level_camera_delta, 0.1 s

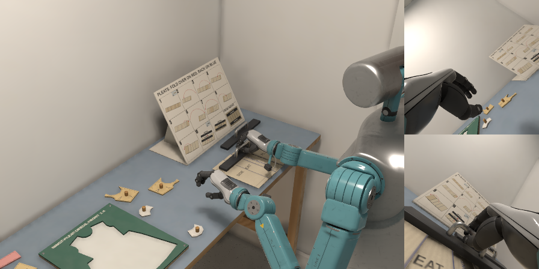R 146 1013 1587, -60 64 47, -45 -76 46, 0, tips 15 34 124, 21 48 124, 4 44 123. L 12 916 1194, -55 67 50, 49 74 -45, 27, tips 15 -26 124, 21 -68 125, 4 -67 125. Base. Camera 1056, 0 52 86, 100 0 0

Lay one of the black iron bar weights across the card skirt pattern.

R501501500500500500512t500492500i500512500m500514501 L500500500500500500501t500500500i500499499m500500500 B500500500
